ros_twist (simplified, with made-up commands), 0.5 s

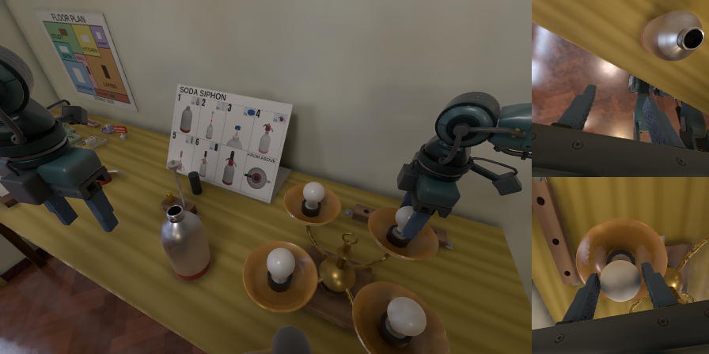R 439 -238 177, 1 0 -100, -97 26 -1, 54. L 332 302 247, 0 0 -100, -9 -100 0, 62. Base. Camera 115 8 528, 77 7 -63, 9 -100 0

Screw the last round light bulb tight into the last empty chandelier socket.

right_twist: {linear: {x: 0.000, y: 0.000, z: 0.000}, angular: {x: -0.04, y: 0.00, z: 2.23}}
right_gripper: {position: 0.054}
left_twist: {linear: {x: 0.000, y: 0.000, z: 0.000}, angular: {x: 0.00, y: 0.00, z: 0.00}}
left_gripper: {position: 0.062}
cmd_vel: {linear: {x: 0.000, y: 0.000}, angular: {z: 0.000}}
